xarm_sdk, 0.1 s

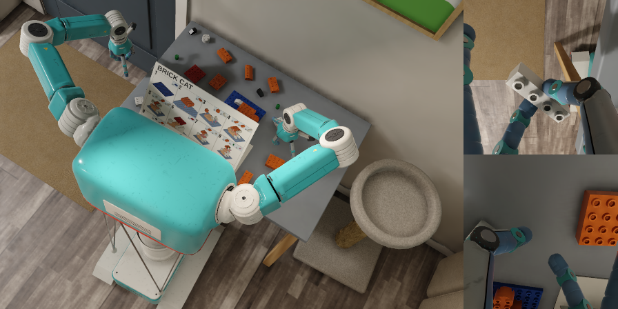R 458 -280 65, 0 0 -100, -75 66 0, 26, tips 0 -20 123, 96 0 109, 0 20 123, -95 0 110. L 458 418 75, 1 -3 -100, 66 -75 3, 9, tips 0 11 122, 76 0 122, 0 -11 122, -76 0 121. Base. Camera -402 -291 1732, 39 9 -92, 45 -88 11
right.set_servo_cartesian([458.4, -280.5, 64.9, 179.9, -0.2, -131.3])
right.set_gripper_position(176)
right.move_thumb(0.0, -19.8, 123.1)
right.move_index(96.2, 0.0, 108.6)
right.move_middle(0.0, 19.7, 123.2)
right.move_ring(-94.6, 0.0, 110.1)
left.set_servo_cartesian([457.6, 418.0, 75.4, 178.4, 0.4, 41.6])
left.set_gripper_position(57)
left.move_thumb(0.0, 11.0, 121.8)
left.move_index(75.5, 0.0, 122.0)
left.move_middle(0.0, -10.9, 121.8)
left.move_ring(-75.6, 0.0, 121.4)
base.move(0.0, 0.0, 0.0)

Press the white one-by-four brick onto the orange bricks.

right.set_servo_cartesian([458.4, -281.5, 64.4, 179.8, -0.2, -131.3])
right.set_gripper_position(179)
right.move_thumb(0.0, -19.9, 123.1)
right.move_index(96.2, 0.0, 108.7)
right.move_middle(0.0, 20.0, 123.4)
right.move_ring(-96.8, 0.0, 107.9)
left.set_servo_cartesian([459.1, 417.2, 75.2, 178.5, 0.4, 41.6])
left.set_gripper_position(0)
left.move_thumb(0.0, -14.6, 102.5)
left.move_index(76.1, 0.0, 121.2)
left.move_middle(0.0, 26.8, 82.0)
left.move_ring(-75.3, 0.0, 121.6)
base.move(-6.2, 4.1, -4.4)
